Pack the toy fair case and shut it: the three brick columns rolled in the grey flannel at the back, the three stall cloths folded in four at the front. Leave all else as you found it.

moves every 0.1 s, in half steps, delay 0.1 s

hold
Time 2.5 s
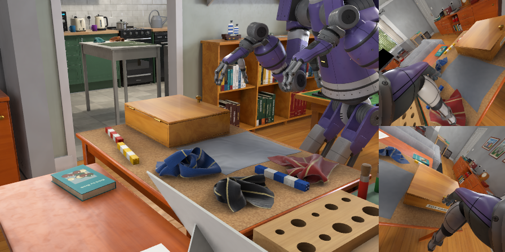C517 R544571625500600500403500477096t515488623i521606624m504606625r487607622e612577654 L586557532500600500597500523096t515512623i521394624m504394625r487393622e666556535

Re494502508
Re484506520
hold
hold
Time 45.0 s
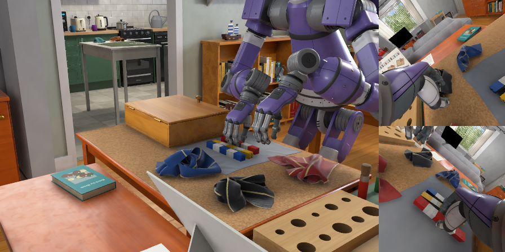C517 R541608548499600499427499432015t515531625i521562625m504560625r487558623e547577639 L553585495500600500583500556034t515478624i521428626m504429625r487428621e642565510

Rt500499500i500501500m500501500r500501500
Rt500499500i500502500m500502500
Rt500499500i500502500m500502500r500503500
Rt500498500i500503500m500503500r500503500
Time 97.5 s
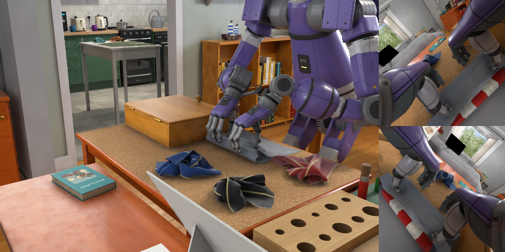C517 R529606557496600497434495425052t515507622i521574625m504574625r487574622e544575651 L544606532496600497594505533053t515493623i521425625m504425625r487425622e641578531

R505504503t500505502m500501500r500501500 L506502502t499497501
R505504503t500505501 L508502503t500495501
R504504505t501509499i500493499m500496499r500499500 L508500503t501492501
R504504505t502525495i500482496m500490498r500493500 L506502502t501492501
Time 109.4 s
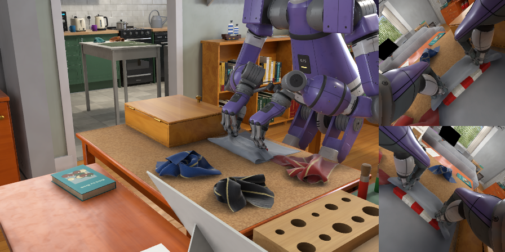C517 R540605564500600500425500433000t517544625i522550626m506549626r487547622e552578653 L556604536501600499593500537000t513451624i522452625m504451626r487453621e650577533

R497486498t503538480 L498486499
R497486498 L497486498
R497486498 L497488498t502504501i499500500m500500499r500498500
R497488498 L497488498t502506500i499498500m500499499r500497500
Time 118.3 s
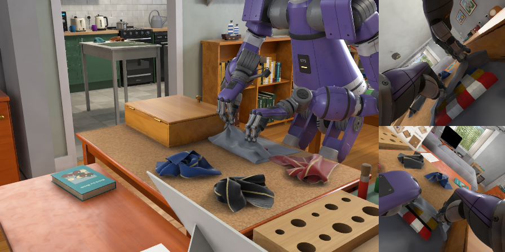C517 R535593561500600500429500430000t515544625i522550626m504548626r487547622e547577647 L549601541455584470580553530000t515459625i521448626m507450626r488453622e665575553

R481494489500490500500 L485480490503506492500
R481496489500492500500 L485482490503506492500
R482498488500492500500 L482484488503504492500
R482498488500492500500 L480488487503504492500
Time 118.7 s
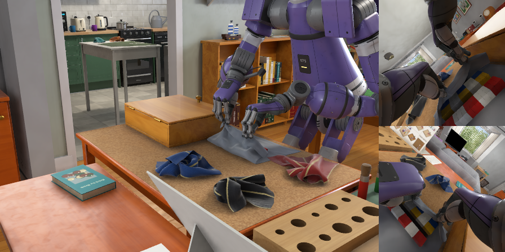C517 R531592559500600500434500425000t515544625i522550626m504548626r487547622e543575646 L546598539459587473584548527000t515459625i521448626m507450626r488453622e660577546

R480498487500494500500 L478488485503502492500
R480498487499494502500 L478488485503502492500
R483498486500494500500e480490494 L478490485504502493500
R485498490500496500500 L483492489503502495500
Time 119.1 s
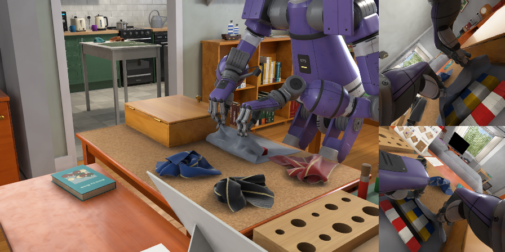C517 R527592556500600500437500422000t515544625i522550626m504548626r487547622e540574645 L541596536463590476586542527000t515459625i521448626m507450626r488453622e653578540

R488500492500496500500 L487494491501502496500
R493502496
hold
R500498500
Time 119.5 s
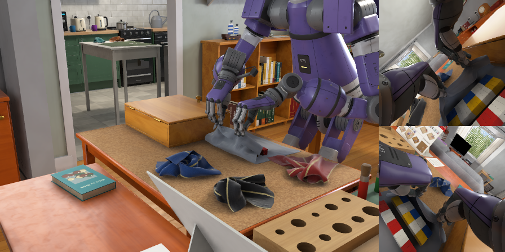C517 R526592555500600500439500421000t515544625i522550626m504548626r487547622e539573644 L540595535465591476588541526000t515459625i521448626m507450626r488453622e650578538

hold
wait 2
R500502500 L498500499
R495504497 L493502496501502498500
R490506493 L487504491502502497500
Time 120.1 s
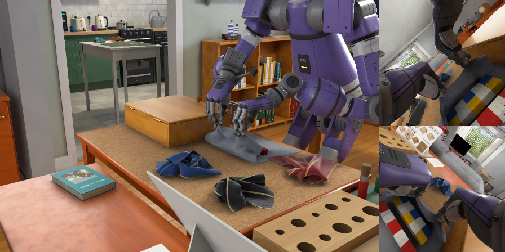C517 R526592555500600500439500421000t515544625i522550626m504548626r487547622e539573644 L540595535465591476588541526000t515459625i521448626m507450626r488453622e650578538

R482510488 L481508485503502495500
R478514485 L475510483504502493500
R477516484 L472510481506502492500
R475516483500502500500 L470510480506502492500
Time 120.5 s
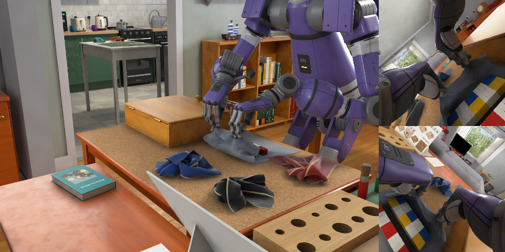C517 R522594553500600500439500421000t515544625i522550626m504548626r487547622e538573642 L535597532468593479590536526000t515459625i521448626m507450626r488453622e644578534

R475514483 L472510481506504492500
R477516484 L473512482506504492500
R478518485 L475514483504502491500
R480518487 L476514486506500492500e467496480
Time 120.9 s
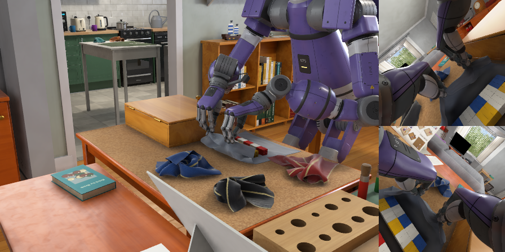C517 R517598549500600500438500421000t515544625i522550626m504548626r487547622e537572640 L530599528474595483592530525000t515458625i521448626m507450626r488453622e636578530

R480518487 L477514487506500492500
R480520487 L480516484507500490500
R480520487 L478518485507500490500
R482520488 L478518485507500490500
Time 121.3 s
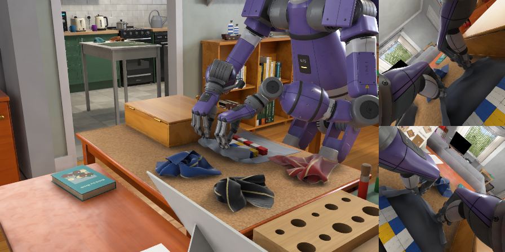C517 R513602547500600500438500421000t515544625i522550626m504548626r487547622e536572638 L525603525480597487594522526000t515458625i521448626m507450626r488453622e630577527

R483520489 L482516488506500492500
R487518491 L485514490504500493500
R490516493 L488514492503500495500
R492516494 L492512494
